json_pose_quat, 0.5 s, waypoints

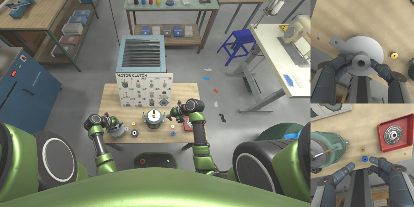R 381 -134 912, -1 0 -100, -12 -99 1, 34, tips 0 -26 145, 12 25 146, -12 25 146. L 348 282 830, 0 0 -100, 49 -87 0, 30, tips 0 23 144, 12 -25 146, -12 -24 146. Base. Head 0 63. Camera 95 0 1714, 45 0 -89, 0 -100 0
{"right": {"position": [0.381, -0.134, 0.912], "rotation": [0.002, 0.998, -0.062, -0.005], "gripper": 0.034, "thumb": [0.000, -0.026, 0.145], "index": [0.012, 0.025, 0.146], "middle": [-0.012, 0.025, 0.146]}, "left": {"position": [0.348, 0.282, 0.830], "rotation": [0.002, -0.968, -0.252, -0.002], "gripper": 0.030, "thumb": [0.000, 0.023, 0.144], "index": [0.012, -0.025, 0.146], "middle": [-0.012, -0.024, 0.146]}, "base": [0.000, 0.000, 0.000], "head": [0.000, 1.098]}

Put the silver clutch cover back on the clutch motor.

{"right": {"position": [0.380, -0.134, 0.808], "rotation": [-0.001, 1.000, 0.005, -0.003], "gripper": 0.035, "thumb": [0.000, -0.027, 0.145], "index": [0.012, 0.026, 0.147], "middle": [-0.012, 0.026, 0.146]}, "left": {"position": [0.348, 0.282, 0.831], "rotation": [0.001, -0.968, -0.252, -0.002], "gripper": 0.016, "thumb": [0.000, -0.007, 0.130], "index": [0.012, 0.002, 0.136], "middle": [-0.012, 0.001, 0.137]}}
